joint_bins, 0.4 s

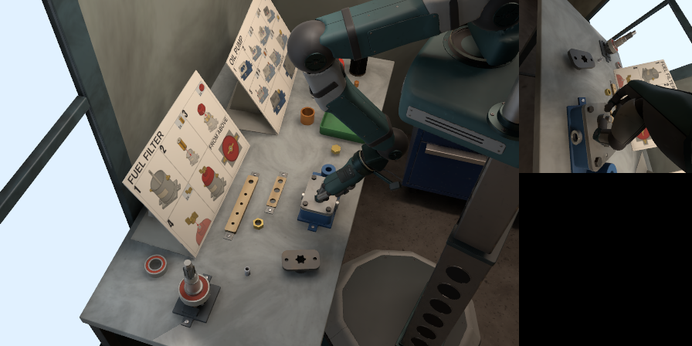R joints -37 98 123 -83 -25, 265 154 88, 26 -12 -96, 55 84 4, 8, tips 17 30 107, 18 64 108, 6 43 74. Torso joints 981. Camera -69 938 1207, 37 -52 -77, -83 -56 -2

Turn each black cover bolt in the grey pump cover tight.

113 134 117 130 94 22 128 128 128 128 128 128 128 128 128 128
